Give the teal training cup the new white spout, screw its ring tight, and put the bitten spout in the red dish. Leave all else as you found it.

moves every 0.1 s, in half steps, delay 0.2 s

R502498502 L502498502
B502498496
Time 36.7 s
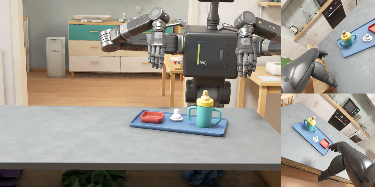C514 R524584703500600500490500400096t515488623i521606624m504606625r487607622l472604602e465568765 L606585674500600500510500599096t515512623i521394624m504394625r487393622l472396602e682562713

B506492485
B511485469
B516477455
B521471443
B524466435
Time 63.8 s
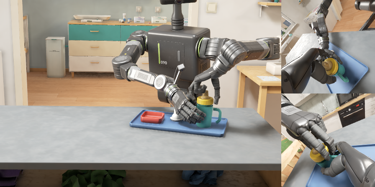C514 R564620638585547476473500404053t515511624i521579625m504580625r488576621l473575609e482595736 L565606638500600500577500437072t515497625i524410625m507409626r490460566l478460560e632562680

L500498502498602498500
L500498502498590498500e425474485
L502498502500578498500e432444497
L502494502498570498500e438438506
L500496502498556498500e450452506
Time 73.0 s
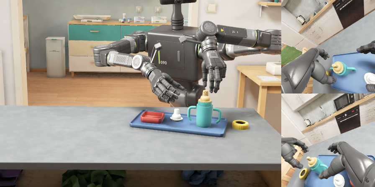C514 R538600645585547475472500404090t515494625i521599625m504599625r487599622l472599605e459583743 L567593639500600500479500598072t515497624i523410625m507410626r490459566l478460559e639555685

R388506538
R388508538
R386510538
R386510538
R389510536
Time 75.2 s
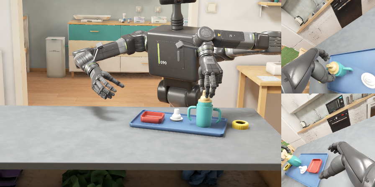C514 R479603663585547476472500404090t515494625i521599625m504599625r487599622l472599605e430592775 L565600638500600500481500598055t515488624i523418625m506417625r490459566l479461560e637557683

L500506502l500500501
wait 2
Lt500501500
hold
Lt500496500i500503500m500503500
Lt500491500i500508500m500508500
Lt500488500i500512500m500512500
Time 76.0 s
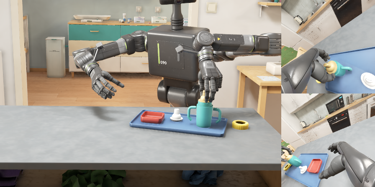C514 R479603663585547476472500404090t515494625i521599625m504599625r487599622l472599605e430592775 L565604638500600500481500598054t515487624i523419625m506418625r490459566l478460560e637558683

Lt500497500i500505500m500505500
Lt500490498i500505499m500505499r500500499l501500499
Lt499500500i500502500m500502500r500501500l501500500
Lt500498500i500504500m500504500
Lt501493499m500504499r500500499
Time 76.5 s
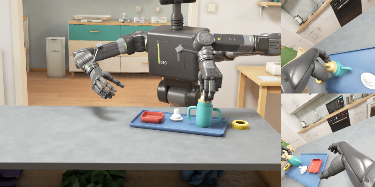C514 R479603663585547476472500404090t515494625i521599625m504599625r487599622l472599605e430592775 L565604638500600500481500598033t515477624i523429625m506429625r490459566l479460559e637558683

Lt502474492i499512497m500512496r500500497l500500498
L500492504t504465486i498517494m499516493
L498486504t502473490i498515495m499514494r500500497l500500497
L494476504t502477492i498513496m500513495r500500497
L486470505500498500500t502481495i499510498m500511497r500500497l501499498
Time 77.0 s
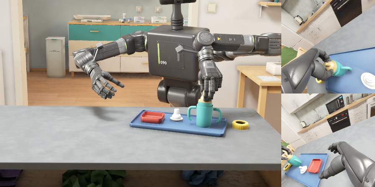C514 R479603663585547476472500404090t515494625i521599625m504599625r487599622l472599605e430592775 L565603638500600500481500598024t515472623i524432625m506432625r490460564l479460558e637558683

L461474513500494500500t501486496i499508498m500508497r500500497l501499498e464468487
L435482520500490500500t501490498i499506499m500506499r500499497l500499498
L409490527500486500500t501493499i499504499m500504499l500500498
L393498532500484500500t501495499i500503499m500503499r500499498l500500498
L385502534500484500500t500496499i500502499m500502499l500499498
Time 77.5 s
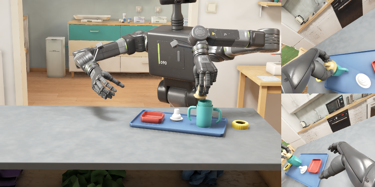C514 R480603663585547476472500404090t515494625i521599625m504599625r487599622l472599605e430592775 L556598640500600500476500597026t515473624i523432625m506432625r490460559l479459554e626551679

L385504534500484500500t500497499r500498500l500499500e371470479
L387504532498482500500i500502500r500499501l500500501
L393508532498484500500t500493499i499503500m500503499
L409526527500486500500t501489497i499505499m500505498
L431546519500490502500r499499498l500500499
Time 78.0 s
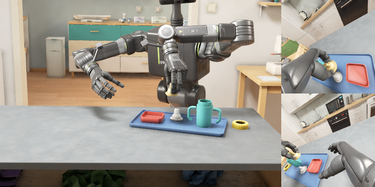C514 R479603663585547476472500404090t515494625i521599625m504599625r487599622l472599605e430592775 L528599648500600500462500592027t515474624i524432625m506432625r490458558l478459553e595545674

L461568513500494502500t501491498m500505499l500499498
L484578507e472532493
R502496502 L498564502t500491498i500505499
L502540502r500499499
L502518502
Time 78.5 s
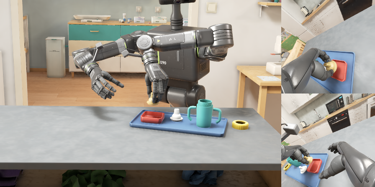C514 R479604663585547476472500404090t515494625i521599625m504599625r487599622l472599605e430592775 L516612651500600500456500590026t515474624i523433625m506433625r490457557l478458552e583550673

Lt501492498i499504499
Lt501493499m500504499
Li499503499r500501500
Lt500493499m500503499r500501501
Lt500494499l501501501
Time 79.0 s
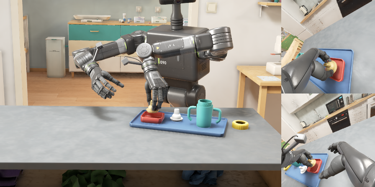C514 R479603664585547476472500404090t515494625i521599625m504599625r487599622l472599605e430592776 L516618651500600500456500590026t515474624i524433625m506433625r490457556l478458551e582553672

Lt500495499i500502500r500500501
L502496500m500502499r500500502l501501502
Lt500496499r500501502
Lr500501502l500501502
L502498500t500497500i500502500r500501502
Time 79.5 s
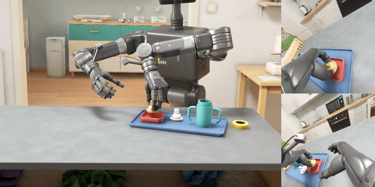C514 R479603664585547476472500404090t515494625i521599625m504599625r487599622l472599605e430592776 L516617651500600500456500590027t515474624i524432625m506432625r490458558l479459553e582553672

Lt500496499l500500502
Lt500495499
L502502502t500496499m500501500r500500501l501500501
L502508502t500497500r500500501
L502516502t500498500i499501500r500500501l501501501
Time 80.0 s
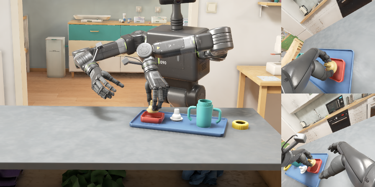C514 R479603663585547476472500404090t515494625i521599625m504599625r487599622l472599605e430592775 L516617651500600500456500590027t515475624i524433626m506433625r490459561l478460555e583553672

L500524502r500500502
L500528502l500500501
L500528502i500501499l500500501
L502520502t501498499r500500501l500500501
L502512502m500501500
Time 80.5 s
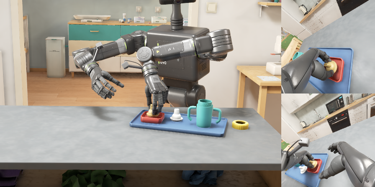C514 R479603663585547476472500404090t515494625i521599625m504599625r487599622l472599605e430592775 L516622651500600500456500590028t515475625i523432626m506432625r490459563l479461557e582555672

L502506502
Lt500494499i500502500m500502499
Lt500490498i499505499m500505498r500500498l500500498
Lt500488498i499506499m500506498r500500497l501499498
Ll501499498
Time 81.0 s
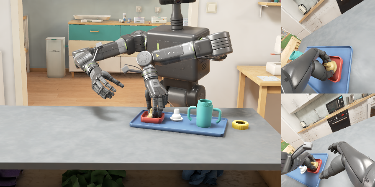C514 R479603664585547476472500404090t515494625i521599625m504599625r487599622l472599605e430592776 L516626651500600500456500590026t515474624i524433625m506433625r490459563l478461557e582557671

Lt500492498i500504499m500504499
Lt500498500i500501500m500501500r500500501
Lt500501500i500499500m500499500l500501501
Lt500501500i500498500m500499500
L500494502t500502500i500498500m500498500
L500484502t500502500i500497500m500497500
L502472502t500506500i500494500m500494500r500500501l500500501
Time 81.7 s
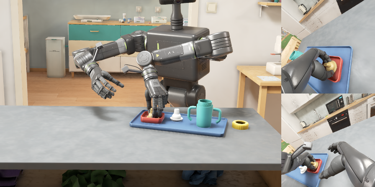C514 R479603664585547476472500404090t515494625i521599625m504599625r487599622l472599605e430592775 L516626651500600500456500590029t515476624i524431625m506431625r490459562l479461556e582557671

L506460502t500507500i500493500m500493500r500500502l500500502
L512452502500502500500e514474505
L528454505500508500500m500497500r500500502l500500502e534472503
L550464506500516500500r500500502e562480500
L576478509500524500500e592492497
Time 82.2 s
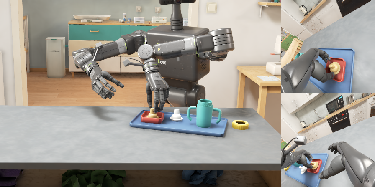C514 R479603664585547476472500404090t515494625i521599625m504599625r487599622l472599605e430592775 L518617651500600500458500591044t515483624i524423626m507423625r490459564l478461558e585552672

L590488509500528500500e612500504
L586500509500526500500e604508508
L570510509500522500500e584510511
L544512506500514498500e550508508
L522510505e524508503
